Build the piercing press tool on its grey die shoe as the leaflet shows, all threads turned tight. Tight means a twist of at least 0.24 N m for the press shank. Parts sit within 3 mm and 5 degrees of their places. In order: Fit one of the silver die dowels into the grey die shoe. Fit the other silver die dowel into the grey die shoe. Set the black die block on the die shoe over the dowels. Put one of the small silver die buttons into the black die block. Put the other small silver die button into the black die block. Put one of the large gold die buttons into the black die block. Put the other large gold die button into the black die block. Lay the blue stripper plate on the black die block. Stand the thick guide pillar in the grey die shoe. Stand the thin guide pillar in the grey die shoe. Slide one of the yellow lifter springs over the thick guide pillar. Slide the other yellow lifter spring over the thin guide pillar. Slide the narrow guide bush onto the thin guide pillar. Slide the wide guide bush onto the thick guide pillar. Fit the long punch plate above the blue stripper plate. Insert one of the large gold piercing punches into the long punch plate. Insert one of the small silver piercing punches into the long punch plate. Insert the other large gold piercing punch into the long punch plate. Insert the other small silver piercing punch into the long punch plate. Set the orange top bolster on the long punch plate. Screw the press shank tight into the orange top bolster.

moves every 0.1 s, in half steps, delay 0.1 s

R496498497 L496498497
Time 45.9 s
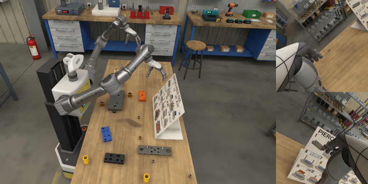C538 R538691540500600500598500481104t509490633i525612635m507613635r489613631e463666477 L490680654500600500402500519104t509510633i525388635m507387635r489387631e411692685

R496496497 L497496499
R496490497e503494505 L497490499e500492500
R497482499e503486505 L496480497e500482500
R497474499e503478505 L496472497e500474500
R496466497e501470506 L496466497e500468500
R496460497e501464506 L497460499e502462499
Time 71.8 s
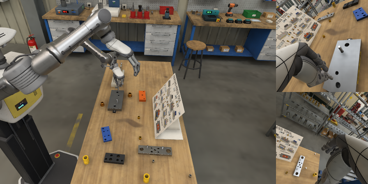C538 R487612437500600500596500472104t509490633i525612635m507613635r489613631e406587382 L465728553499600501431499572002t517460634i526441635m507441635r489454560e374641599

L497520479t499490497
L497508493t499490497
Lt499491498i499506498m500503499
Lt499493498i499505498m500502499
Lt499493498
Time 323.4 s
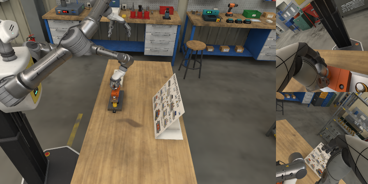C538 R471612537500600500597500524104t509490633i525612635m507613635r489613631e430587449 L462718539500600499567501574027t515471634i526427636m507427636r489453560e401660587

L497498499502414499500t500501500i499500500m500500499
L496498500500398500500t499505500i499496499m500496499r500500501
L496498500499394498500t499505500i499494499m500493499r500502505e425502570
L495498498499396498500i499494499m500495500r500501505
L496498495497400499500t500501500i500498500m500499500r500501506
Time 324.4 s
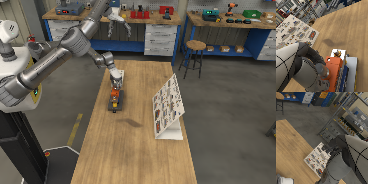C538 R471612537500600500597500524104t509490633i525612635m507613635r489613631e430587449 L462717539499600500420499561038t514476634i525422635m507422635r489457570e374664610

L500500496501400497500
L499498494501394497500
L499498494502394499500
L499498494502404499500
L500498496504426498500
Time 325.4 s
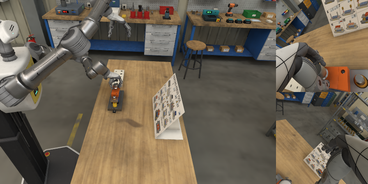C538 R471612537500600500597500524104t509490633i525612635m507613635r489613631e430587449 L462717538500600500415500447038t514476634i525422635m507422635r489457571e385682594

hold
Lt500498500i500503500m500503500
L498498496500502500500t501494500i500506500m500505500
L496498497t501497500i500504500
Lt500497500i500504500m500505500
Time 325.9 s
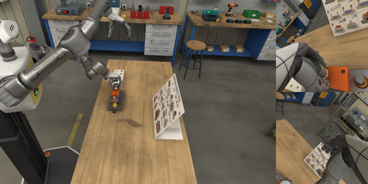C538 R471612537500600500597500524104t509490633i525612635m507613635r489613631e430587449 L462718538500600500415500447031t515473634i525426635m507426635r489457571e385682594

Lt500502500i500504500m500505500
L498498496500506500500i500504500m499500500
L498498496500524500500t500496499i500501499m499502499
L496498497500544500500t501489498i500503499m500504498r500500497
L495498498500572500500t501484496i499505498m500507497
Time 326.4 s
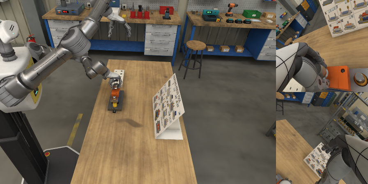C538 R472612537500600500597500524104t509490633i525612635m507613635r489613631e430587449 L462718538500600500409500458027t515472634i525429635m506428635r489457571e382680597

L495498498500594500500t501484496i499507498m500508497r500500497e451450559
L497498499500604500500t501484496i499508498m500509497r500500497
L498496501497606499500t501485496r500500497
L498496501496602500500t501485496r500500497
L498496501497594499500t501485496r500499497
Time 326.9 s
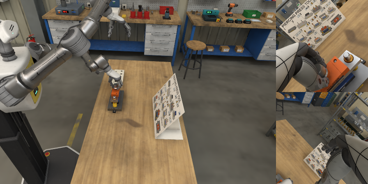C538 R471612537500600500597500524104t509490633i525612635m507613635r489613631e430587449 L462718538500600501409499542024t515469633i526429635m507429635r489457566e374665609

L500496500497586499500t501485496r500499497
L500498500498584501500t501485496r500499497
L501498502500584500500t501485496r500499498
L500496500500590500500t500485496
L500496500498598501500t500485496r500498499
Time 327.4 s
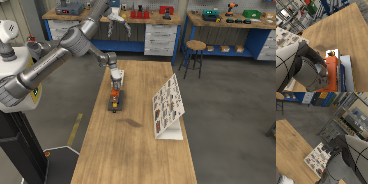C538 R471612537500600500597500524104t509490633i525612635m507613635r489613631e430587449 L462718539501600501467500594024t515469633i526429635m507428635r489455561e382656606

L502496499499604503500t500485496
L502496499501606502500t500485496
L502496499501602502500t500486496i498509497
L501496497501584502500t500486496
L501496497503562501500t500486496
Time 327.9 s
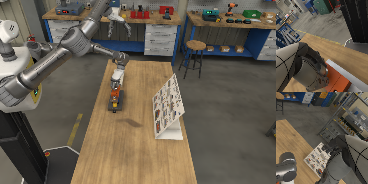C538 R471612537500600500597500524104t509490633i525612635m507613635r489613631e430587449 L462718539500600499555501583024t515469633i525429635m507428635r489453561e400658588

L499496498502534499500t500486496
L499496498502512499500t500486496
Lt500486496
Lt500486496
Lt500489497i499507498m500508497
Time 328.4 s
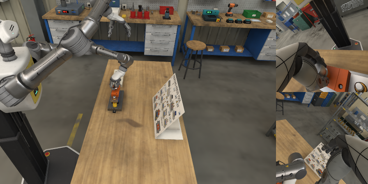C538 R471612537500600500597500524104t509490633i525612635m507613635r489613631e430587449 L462718539500600499572501570024t515469633i525429635m507428635r489453561e403658585

Lt500496499i500502499m500503499
L499496498501496502500t500501500i500499500m500499500
L499496498500478500500e495496509
L498498496502456499500t500501500
L496498497502428499500t500501500i500499500m500499500
L496498500500404500500t500503500i500498500m500497500
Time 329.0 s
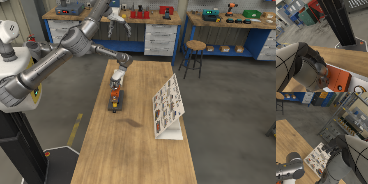C538 R472612537500600500597500524104t509490633i525612635m507613635r489613631e430587449 L462718539500600500554500584028t515471634i525426635m507426635r489453561e398658591

L496498500499394498500t499504500i500497500e425496574
L495496498499394498500t500503500
L496496497499398498500m500499500r500501501
L497498495498404496500t500501500m500499500r500502505
L497498493498412496500r500503507
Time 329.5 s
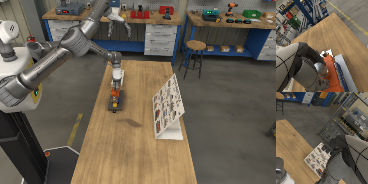C538 R471612537500600500597500524104t509490633i525612635m507613635r489613631e430588449 L462718539499600501464498593035t515474633i525423635m507423636r489454561e380655608

L497496493498416496500t500502501r500502507
L497498493498416496500r500501505
L497498495498412496500i500499500r500500503
L497498495499404498500r500500502
L499500494501398497500
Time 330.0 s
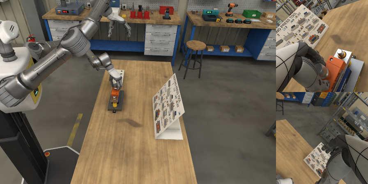C538 R471612537500600500597500524104t509490633i525612635m507613635r489613631e430588449 L462718539499600500408499539038t514476634i525423635m507422636r489457570e375664609

L501498493501394497500
L501496493502396499500
L500498496504414498500
L500498496504438500500
L498498496504466500500
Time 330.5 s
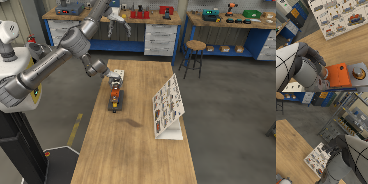C538 R472612537500600500597500524104t509490633i525612635m507613635r489613631e430588449 L462718538500600499410500455038t514476634i525422635m507422636r489457571e385678597

hold
hold
hold
L498498496500500500500t500497500i500501500m500502500
L496498497t501494500i500504500m500506500
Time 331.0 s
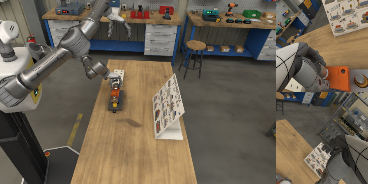C538 R471612537500600500597500524104t509490633i525612635m507613635r489613631e430588449 L462718538500600500415500447038t514476634i525422635m507422636r489457571e386679595

hold
L496498497500502500500t501495500i500504500m500506500
Lt500500499i500504500m500501500
L496498497500506500500i500504500
L496498497500524500500t500498500i500499500m500503499
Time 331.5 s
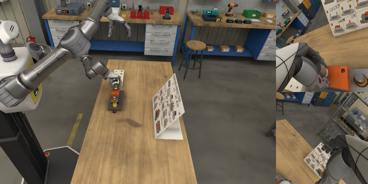C538 R471612537500600500597500524104t509490633i525612635m507613635r489613631e430588449 L462718538500600500414500448028t515472634i526428635m507427636r489457571e386679596

L496498497500546500500t501490498i499502499m500506498r500500499
L496498497500574500500t501484496i499506498m499509496r500500497e457462550
L497498499500598500500t502480494i499509498m499512496
L497498499499608498500t501481495r500500497
L497496499497610499500t501482495r500500497
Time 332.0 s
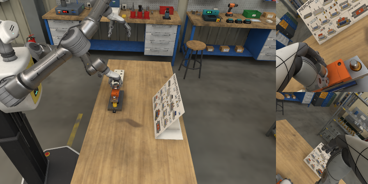C538 R471612537500600500597500524104t509490633i525612635m507613635r489613631e430587449 L462718538499600501400499507024t515469634i525428635m506429635r490457568e376668607

L498498501498604501500t501482495r500500497
L498498501497596499500t501482495r500500497
L500498500497586499500t501482495r500499497
L501498502498582501500t501482495r500499497
L500498500498588501500t501482495
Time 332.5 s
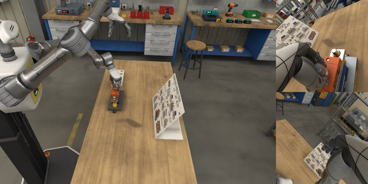C538 R471612537500600500597500524104t509490633i525612635m507613635r489613631e430587449 L462718539500600501437500578024t515469634i526429635m506429636r490456564e377654610

L500496500498594501500t500482495r500499498
L500496500501602502500t500482494i499509497
L501498497501608502500t500482494r499499499
L501498497501612502500t500483494m500512495r499498499
L501496497501608502500t500483495e584500408
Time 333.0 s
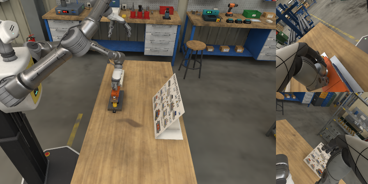C538 R472612537500600500597500524104t509490633i525612635m507613635r489613631e430587449 L462718539501600499530501596024t516468634i526428635m506428636r489455561e396657594

L499496498501590502500t500483495
L499496498503564501500t500483495
L499496498503536501500t500483495
Lt500483495
Lt499485496i498507498m501510496
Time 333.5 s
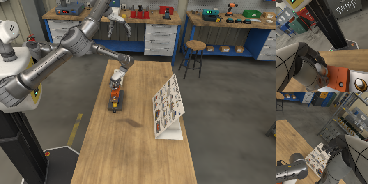C538 R471612537500600500597500524104t509490633i525612635m507613635r489613631e430587449 L462718539500600499578501562024t515468634i526428635m506428636r488453560e405656583

Lt499489497i499505499m501509497
Lt499490498m500507498
Lt500497499i500502499m500503499
L497496499502496499500t500500499i500500499m499500500
L497496499502478499500t500501500i500499500
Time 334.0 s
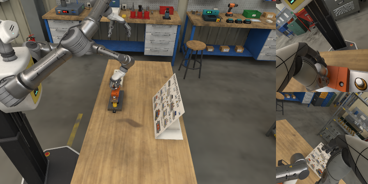C538 R471612537500600500597500524104t509490633i525612635m507613635r489613631e430587449 L462718539500600499578501562026t515469634i526428635m506427636r488453560e405656583

L497498499500454500500m500500499
L496498497500424500500t500501500i500499500m500500499e458502551
L496498497500402500500t500503500i500497500m500498499
L495498498499392498500t499505500i500495500m500495500r500501503e427498575
L495498498499390498500m501495500r501503507
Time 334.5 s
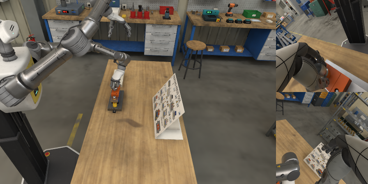C538 R471612537500600500597500524104t509490633i525612635m507613635r489613631e430587449 L462718539499600501528499596031t515472634i526424635m506425635r488453560e392655598

L496496497496394497500i499498500m501498500r501503507e431484560
L496498495498400496500i499501500r500502507
L495498494498408496500t500501500
L496498491496418497500r500500503
L497498493496420497500
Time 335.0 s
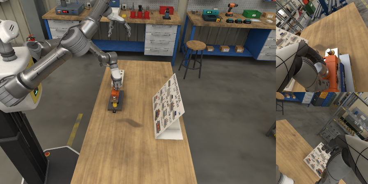C538 R471612537500600500597500524104t509490633i525612635m507613635r489613631e430587449 L462718539499600501441498581037t514476634i525423635m507422635r489457570e377652610

L497498495498416496500
L497498493501408497500
L498498492501398497500
L501498493501392497500
L501498493501394497500
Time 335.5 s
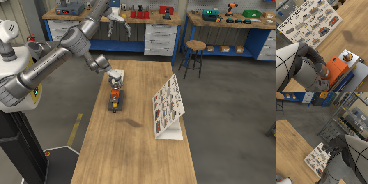C538 R471612537500600500597500524104t509490633i525612635m507613635r489613631e430587449 L462718539499600500402499520038t514476634i525423635m507422635r489456571e376663609

L499498494502412499500
L499498494504436498500
L498498496504466500500
L496498497503488501500
hold
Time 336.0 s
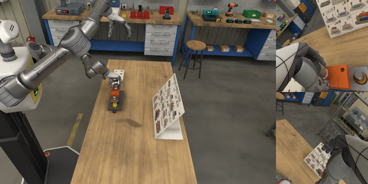C538 R472612537500600500597500524104t509490633i525612635m507613635r489613631e430587449 L462718538500600500412500453038t514476634i525423635m507422635r489456571e385675598

L498498496
Lt500499500m500502500
Lt501496501i500504501m500505500
L498498496t501496500i500507500m500505500
L496498497500502500500t501496500i500505500m500505500
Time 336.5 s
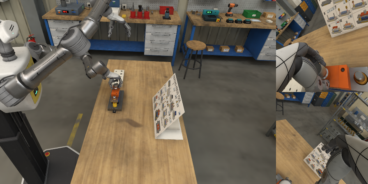C538 R471612537500600500597500524104t509490633i525612635m507613635r489613631e430587449 L462718538500600500412500453035t514475634i525423635m507424635r489456571e386675597

Lt501495500i500505500m500505500
L496498497i501500500m500501500
L498498496500506500500t500497499i500502499m500502499
L498498496500524500500t501490497i499506498m500506497r500500498e488484517
L498498496500548500500t501483495i498509498m499510496r500500497
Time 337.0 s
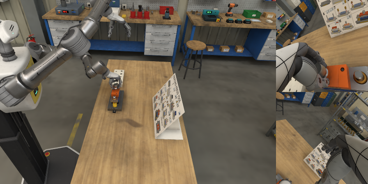C538 R471612537500600500597500524104t509490633i525612635m507613635r489613631e430587449 L462718538500600500410500457027t515471634i526429635m507427636r489456571e384673599

L497498499500576500500t501482494i498509497m499510496r500500497
L496498500500598500500t501481495i499510498m500511497r500500497
L496498500497608499500t501481495r500500497e460436546
L498498501497608499500t501482495r500500497
L498498501497600499500t501482495m500511496r500499497
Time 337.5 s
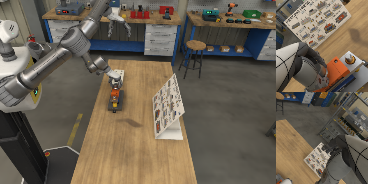C538 R471612537500600500597500524104t509490633i525612635m507613635r489613631e430588449 L462718538500600501406499535024t515469634i526430636m507428636r489456566e375659610

L498498501498590501500t501482495r500499497
L500498500498582501500t501482495i498509497r500499497
L501498502498580501500t501482495
L501498502498588501500t501482494r500499498
L501498502498598501500t501482494
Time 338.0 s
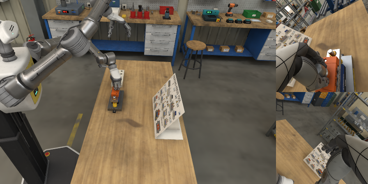C538 R471612537500600500597500524104t509490633i525612635m507613635r489613631e430587449 L462718539500600501460500592024t515469634i526430635m507428635r489455561e382649607

L502498499498606501500t501482495i498510497r500498499
L502498499501610502500t501483495
L501496497503612501500t501483495
L501496497503608501500t501483495e584502406
L501496497501588502500t501483495
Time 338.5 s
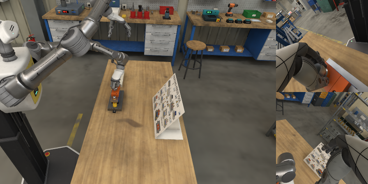C538 R471612537500600500597500524104t509490633i525612635m507613635r489613631e430587449 L462718539501600499554500584024t515469634i526429635m507428636r489453560e401654589

L501496497503566501500t501483495
L499496498503536501500t501483495
L499496498503514501500t500483495
Lt500483495
Lt500483495
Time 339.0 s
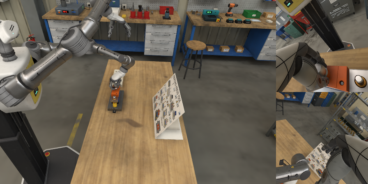C538 R471612537500600500597500524104t509490633i525612635m507613635r489613631e430587449 L462718539500600499583501556024t515469634i526429635m507428636r489453560e406654581

Lt500487497i499508498m499509497
Lt500496499i500503499m500503499
L499496498500494500500t500501500i500499500m501500500
L499498498500476500500m501499500
L499498498502454499500t500501500i499499500e482498527
L497498499502424499500t500501500m499500500
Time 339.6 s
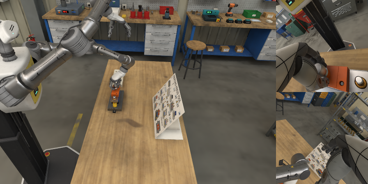C538 R472612537500600500597500524104t509490633i525612635m507613635r489613631e430587449 L462718539500600500576501566028t515470634i526427636m508426636r489453560e404654585

L496496497500402500500t500503500i500498500m499498500
L495496498497392499500t499505500i500496499m499495499r500502503e430498576
L496496500499390498500i500495499m500496499r500503507
L496498497499392498500i500497500m500498499r500503507e430478563
L496498495498398496500r500501506
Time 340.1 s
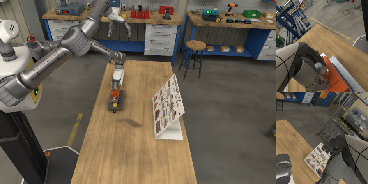C538 R471612538500600500597500524104t509490633i525612635m507613635r489613631e430587449 L462718539499600502495498600037t514475634i526422635m507421635r489456565e386651604

L496498495498408496500t500501500i500501500m500501500r500500504
L495498494496416497500i500501500r500500503
L497498493496422497500
L497498493498422496500
L497498493499414498500r500500501
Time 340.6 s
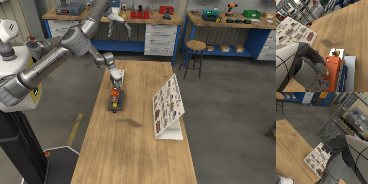C538 R471612537500600500597500524104t509490633i525612635m507613635r489613631e430587449 L462718539499600500425499566037t514476634i526422635m507422635r489456571e376651610

L499498494499402498500
L499500494501394497500
L500498496501394497500
L502498495502412499500e551544453
L500498496504436498500
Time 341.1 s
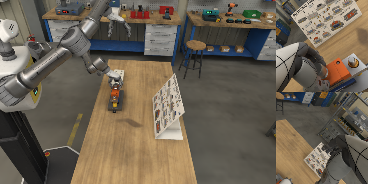C538 R471612537500600500597500524104t509490633i525612635m507613635r489613631e430587449 L462718538500600498402500482038t514476634i526422635m507422635r489456571e381668603

L498496496504466498500
hold
L497498499503498501500
hold
Lt500499500i500501500m500501500
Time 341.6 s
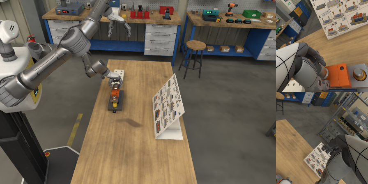C538 R471612537500600500597500524104t509490633i525612635m507613635r489613631e430587449 L462718538500600500408500462038t514476634i526422635m507422635r489456572e384670601

Lt501496500i500505500m500504500
L498498496m500504500
L496498497t501496500i500505500m500504500
L496498497500502500500t500497500i500505500m500504500
Lt500497500m500504500
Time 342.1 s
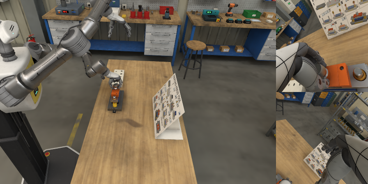C538 R471612537500600500597500524104t509490633i525612635m507613635r489613631e430587449 L462718538500600500408500462029t515472634i526428635m507427635r489456572e385669600

L496498497500504500500i500501499m500501499
L496498497500524500500t501490497i499504498m500504498r500500497
L496498497500548500500t501483495i498508498m500508497
L497498499500576500500t501482495i498509498r500500497e461464539
L497498499500596500500t501483495i499510498m500509497r500500497
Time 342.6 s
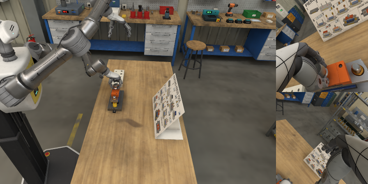C538 R471612537500600500597500524104t509490633i525612635m507613635r489613631e430587449 L462718538500600501401500486025t515470633i525429635m507428635r489456569e379665606

L498498501497604499500t501483495r500500497
L498498501497602499500t501483495m500509497r500500497
L498498501497594499500t501483495r500499497
L498498501498584501500t501483495r500499497
L501498502498576501500t501483495r500499497
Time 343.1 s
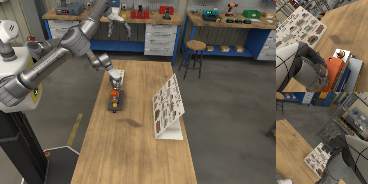C538 R471612537500600500597500524104t509490633i525612635m507613635r489613631e430587449 L462719539500600500428500569024t515469633i526430635m507428635r489456564e378648610

L501498502500574500500t501483495r500499497
L500498500500584500500t501483495
L500498500501594502500t501483495r500499499
L500498500499604503500t501484496i498510497
L500498500501608502500t500484496e584526422
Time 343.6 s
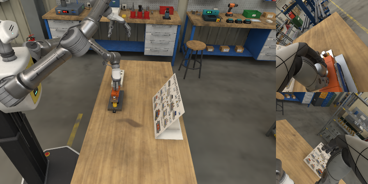C538 R471612537500600500597500524104t509490633i525612635m507613635r489613631e430587449 L462719539501600500496500600024t515469633i526429636m507428635r489454561e390651601

L501498497501610502500t500484496m499510497
L501498497501608502500t500485496e583506405
L499498498503590501500t500485495
L499498498503564501500t500484495m500510496
L499496498503534501500t500484495
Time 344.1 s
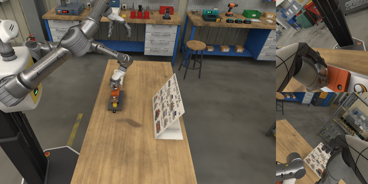C538 R472612537500600500597500524104t509490633i525612635m507613635r489613631e430587449 L462719539500600499576501565024t515469634i526429635m506428635r489454561e406652583

L499496498503512501500t500484495
Lt500484495
Lt500484496
Lt500488497i499508498m500507498
Lt500496499i500503499m500503499
L499498498502496499500t500500499i500499500m500499500
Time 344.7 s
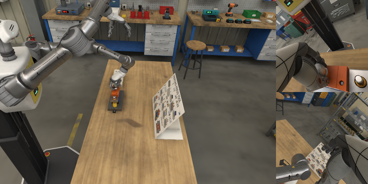C538 R471612537500600500597500524104t509490633i525612635m507613635r489613631e430587449 L462719539499600500582501557024t515469634i526429635m506428635r489454561e407652581

L499498498500476500500t500501500
L497498499500454500500i499499500
L496498500500426500500t500501500m500500499e459500553
L496498500499402498500t500503500i500498500m500497500
L495496498499390498500t499505500i500495500m500495500r500501503e429490579
